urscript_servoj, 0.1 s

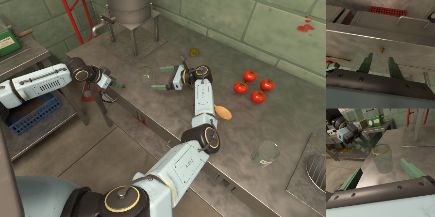R joints 52 42 -31 49 -61 79 -83, 598 -326 79, 35 88 -33, 93 -37 0, 110. L joints 82 0 -90 58 77 -48 10, 604 -127 57, 40 -48 -78, 78 63 0, 44. Torso joints 238. Camera -18 -310 688, 59 -3 -81, -6 -100 -1
servoj([0.9082, 0.7247, -0.5357, 0.8495, -1.0660, 1.3712, -1.4438]) # right
rq_move(0) # right
servoj([1.4398, 0.0047, -1.5723, 1.0157, 1.3511, -0.8305, 0.1728]) # left
rq_move(153) # left
set_torso([0.238])

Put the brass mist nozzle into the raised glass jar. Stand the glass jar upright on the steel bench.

servoj([0.9350, 0.7023, -0.5409, 0.7953, -1.0711, 1.3824, -1.4631]) # right
servoj([1.4283, 0.0006, -1.5687, 1.0027, 1.3480, -0.8057, 0.1537]) # left
